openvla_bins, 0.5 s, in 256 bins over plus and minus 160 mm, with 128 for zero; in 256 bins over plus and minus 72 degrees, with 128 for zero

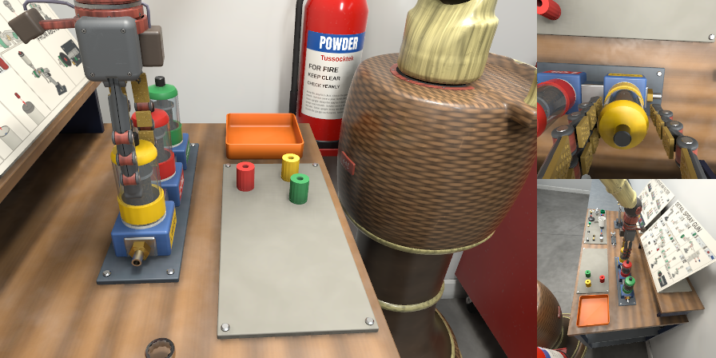R -163 -15 493, -4 85 53, 17 53 -83, 60. Camera 1242, 3 -85 -53

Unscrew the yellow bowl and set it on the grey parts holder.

127 127 129 126 179 160 117
